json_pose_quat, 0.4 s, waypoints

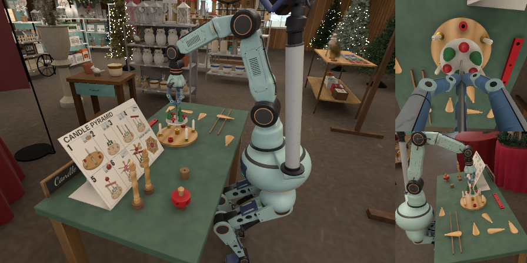R 389 -155 212, 0 -1 -100, 74 -67 1, 3, tips 0 -9 146, 9 5 146, -8 5 147. Base. Camera 240 936 624, 3 -88 -47, -100 -4 2
{"arm": {"position": [0.389, -0.155, 0.212], "rotation": [0.004, 0.913, 0.407, 0.001], "gripper": 0.003, "thumb": [0.000, -0.009, 0.146], "index": [0.009, 0.005, 0.146], "middle": [-0.008, 0.005, 0.147]}, "base": [0.000, 0.000, 0.000]}

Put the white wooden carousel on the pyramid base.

{"arm": {"position": [0.389, -0.154, 0.204], "rotation": [0.005, 0.913, 0.407, 0.001], "gripper": 0.000, "thumb": [0.000, 0.001, 0.141], "index": [-0.004, -0.002, 0.138], "middle": [0.006, -0.003, 0.138]}}
